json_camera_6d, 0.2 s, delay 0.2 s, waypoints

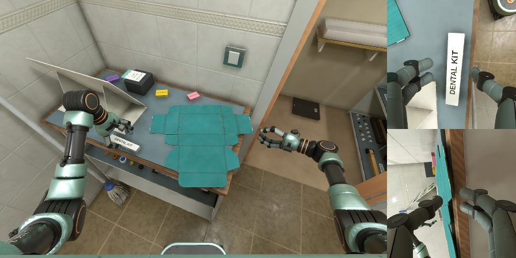R 312 24 782, -80 -28 52, 20 70 68, 24, tips 0 -21 146, 12 20 146, -12 20 146. L -287 38 706, 18 50 85, -41 82 -40, 52, tips 0 35 146, 12 -34 146, -12 -34 146. Base. Head 0 52. Camera 657, 0 -61 -79
{"right": {"position": [0.312, 0.024, 0.782], "rotation": [0.561, -0.655, 0.507, 0.200, 0.701, 0.684], "gripper": 0.024, "thumb": [0.000, -0.021, 0.146], "index": [0.012, 0.020, 0.146], "middle": [-0.012, 0.020, 0.146]}, "left": {"position": [-0.287, 0.038, 0.706], "rotation": [0.895, 0.273, -0.352, -0.408, 0.819, -0.402], "gripper": 0.052, "thumb": [0.000, 0.035, 0.146], "index": [0.012, -0.034, 0.146], "middle": [-0.012, -0.034, 0.146]}, "base": [0.000, 0.000, 0.000], "head": [-0.002, 0.908]}

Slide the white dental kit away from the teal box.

{"right": {"position": [0.311, 0.024, 0.782], "rotation": [0.560, -0.658, 0.504, 0.203, 0.698, 0.686], "gripper": 0.024, "thumb": [0.000, -0.021, 0.145], "index": [0.012, 0.020, 0.146], "middle": [-0.012, 0.020, 0.146]}, "left": {"position": [-0.284, 0.054, 0.728], "rotation": [0.895, 0.273, -0.352, -0.408, 0.819, -0.402], "gripper": 0.038, "thumb": [0.000, 0.027, 0.146], "index": [0.012, -0.027, 0.147], "middle": [-0.012, -0.027, 0.147]}, "base": [0.000, 0.000, 0.000], "head": [-0.001, 0.908]}
